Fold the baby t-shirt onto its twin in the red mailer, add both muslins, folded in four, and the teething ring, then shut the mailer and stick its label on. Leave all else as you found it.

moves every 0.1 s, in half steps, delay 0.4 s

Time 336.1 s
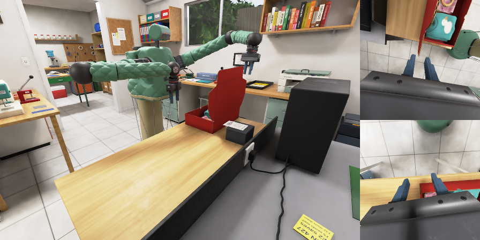C524 R485583521501600508554492584056e368525468 L609542537486598485428500569024e611477673

R512480551534502492500e501498502
R515476556536504490500e500502500
R518468557539504488500e498502501 L500496503
R521462554540506487500e496502501
R527454552542510486500e498502501
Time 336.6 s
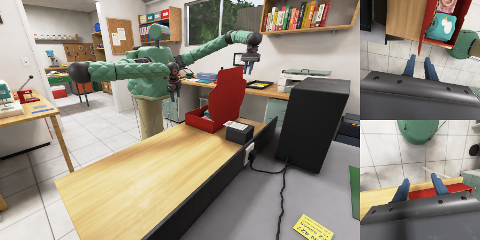C524 R487581532507595532553470579056e366524469 L609542537486598485428500569024e611477673

R531444547542514486500e496500501
R536438540543516484500e493500500
R544430534545520480500e497500502
R550426522545522480500e498498501
R554420509543526480500e501498502
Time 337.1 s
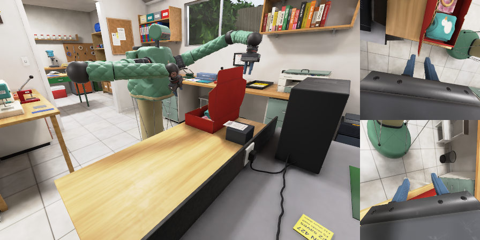C524 R493572545519576562552439560056e364524470 L609542537486598485428500569024e611477673

R562416495543532480500e497500500
R564416481540536480500e497504500
R566418465539540482500e500500500
R564426449535544486500e498498501
R563432434531548488500e498500501
